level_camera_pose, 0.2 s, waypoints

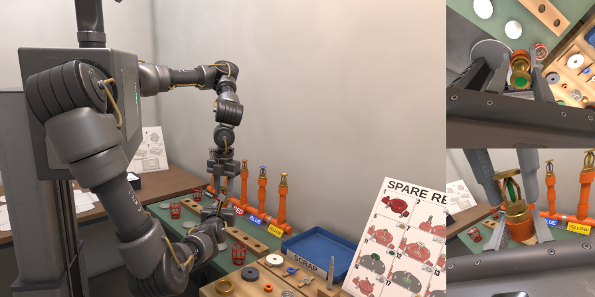R 5 482 1051, 19 0 98, 98 0 -19, 37. L 4 435 1041, 0 100 0, 86 0 -51, 38. Base. Camera 668, 0 25 97, 100 -1 0
R501621513519500598598500481037 L501609510500600500586500449038 B500500500

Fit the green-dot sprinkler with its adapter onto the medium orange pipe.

R502621513519500598598500481032 L501608510500600500594500535038
